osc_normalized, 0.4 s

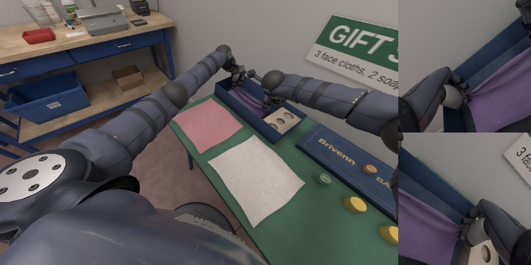R 688 -83 50, 7 -5 -100, 87 -49 8, 5, tips 16 23 124, 21 42 123, 6 43 123, -10 43 56, -22 42 51. L 788 99 48, 7 -4 -100, -83 55 -8, 2, tips 17 -32 125, 24 -49 125, 6 -49 126, -10 -43 56, -22 -42 51. Base. Camera 117 29 496, 53 24 -81, 41 -91 0

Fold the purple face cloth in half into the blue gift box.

[0.006, -0.001, -0.005, 0.000, 0.000, 0.000, 1.00, 0.000, 0.000, 0.000, 0.000, 0.000, 0.000, 0.000, 0.000, 0.000, 0.000, 0.000, 0.000, 0.000, 0.000, 0.000, 0.005, -0.006, -0.009, 0.000, 0.000, 0.000, 1.00, 0.000, 0.000, 0.000, 0.000, 0.000, 0.000, 0.000, 0.000, 0.000, 0.000, 0.000, 0.000, 0.000, 0.000, 0.000, 0.000, 0.000, 0.000]
